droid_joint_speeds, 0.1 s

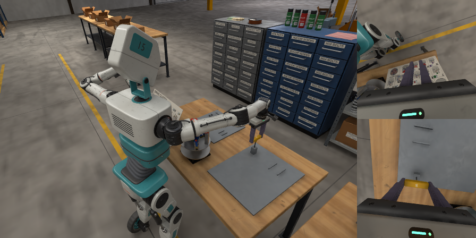R joints 98 37 -120 46 -67 77 -72, 601 -412 916, 0 0 -100, -97 25 0, 79. L joints 80 93 -49 132 -68 112 -160, 263 375 1082, 0 0 -100, 40 92 0, 19. Torso joints 385. Base. Camera -476 -783 1789, 59 58 -56, 68 -74 -5

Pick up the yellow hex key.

[0.18, 0.02, 0.03, 0.03, -0.02, 0.19, 0.02, 0.47, 0.00, 0.00, 0.00, 0.00, 0.00, 0.00, 0.00, 0.86, 0.000, 0.000, 0.000, 0.00]
